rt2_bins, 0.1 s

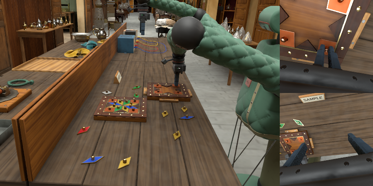R 686 -470 1131, 0 0 -100, 0 -100 0, 110. L 494 -231 868, 0 0 -100, -9 -100 0, 11. Base. Camera 812 1147 1318, -7 -93 -35, -100 7 3

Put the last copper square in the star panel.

0 128 128 128 128 128 128 0 128 128 126 128 128 128 254 128 128 128
